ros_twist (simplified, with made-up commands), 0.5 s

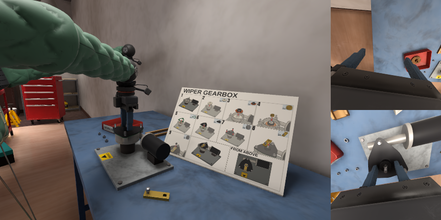R 655 -296 981, 0 0 -100, 16 -99 0, 46. L 809 275 1124, 0 0 -100, 0 -100 0, 110. Camera 518 -903 1183, 44 87 -22, 90 -44 3

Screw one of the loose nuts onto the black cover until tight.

right_twist: {linear: {x: -0.006, y: 0.018, z: 0.114}, angular: {x: 0.00, y: 0.00, z: -0.03}}
right_gripper: {position: 0.024}
left_twist: {linear: {x: 0.000, y: 0.000, z: 0.000}, angular: {x: 0.00, y: 0.00, z: 0.00}}
left_gripper: {position: 0.110}
